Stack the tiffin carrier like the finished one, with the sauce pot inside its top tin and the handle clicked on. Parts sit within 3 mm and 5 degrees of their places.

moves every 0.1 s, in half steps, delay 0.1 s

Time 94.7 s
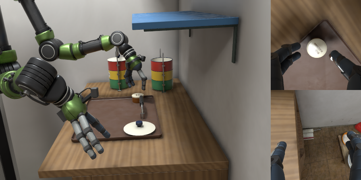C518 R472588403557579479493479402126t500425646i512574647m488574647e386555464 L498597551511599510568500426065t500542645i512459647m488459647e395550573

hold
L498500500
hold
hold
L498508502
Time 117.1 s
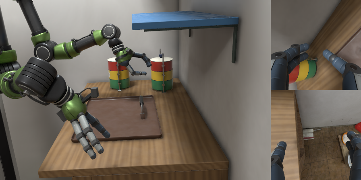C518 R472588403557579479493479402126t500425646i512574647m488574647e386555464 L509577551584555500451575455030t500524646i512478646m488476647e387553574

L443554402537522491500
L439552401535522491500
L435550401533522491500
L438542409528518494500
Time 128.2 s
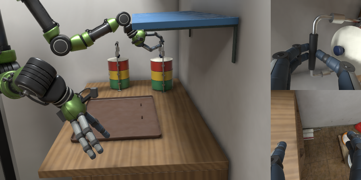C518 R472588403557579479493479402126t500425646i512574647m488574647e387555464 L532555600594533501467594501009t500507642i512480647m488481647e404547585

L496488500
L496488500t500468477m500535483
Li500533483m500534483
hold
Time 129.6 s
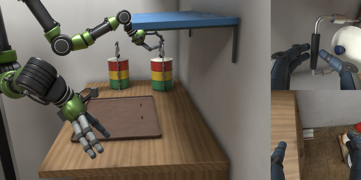C518 R472587403557579479493479402126t500425646i512574647m488574647e386555464 L532553600594535501465594501019t500515644i512479647m488479647e405546585

Lt500507501
hold
L496498502
L488494501
L476488502t500505501i500496500m500496500
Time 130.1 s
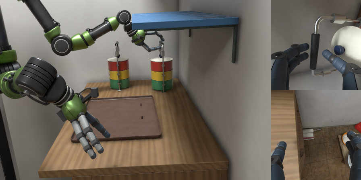C518 R472587403557579479493479402126t500425646i512574647m488574647e386555464 L532554600594535501465594501029t500523645i512477647m488477647e405546585

L460480501t500513501i500488500m500488500
L444470501t500520500i500480499m500481499
L426460500i500483500
L416454501
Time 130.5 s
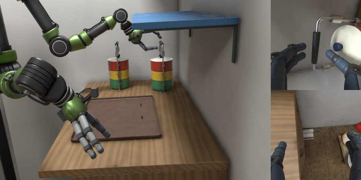C518 R472587403557579479493479402126t500425646i512574647m488574647e386555464 L525550600594535501465594501056t500537646i512464647m488464647e400549584

L414456501
L424460501t500502500m500498500
L440468499
L458476500
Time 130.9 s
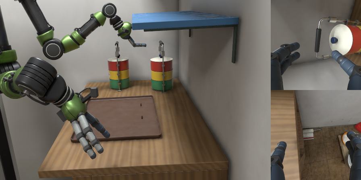C518 R472587403557579479493479402126t500425646i512574647m488574647e386555464 L512544600594535501465594501069t500543645i512457647m488458646e393551584

L474486500
L488494501
hold
hold
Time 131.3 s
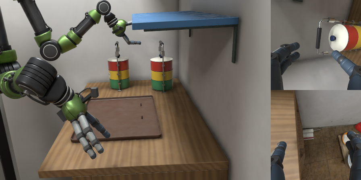C518 R472587403557579479493479402126t500425646i512574647m488574647e386555464 L507541600594535501465594501070t500544645i512457647m488457646e390552583

hold
hold
hold
hold
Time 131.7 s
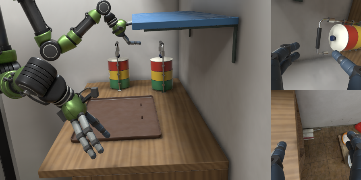C518 R472587403557579479493479402126t500425646i512574647m488574647e386555464 L507541600594535501465594501070t500544645i512457647m488457646e390552583

hold
hold
hold
hold
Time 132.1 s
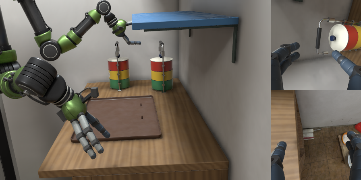C518 R472587403557579479493479402126t500425646i512574647m488574647e386555464 L507541600594535501465594501070t500544645i512457647m488457646e390552583

done
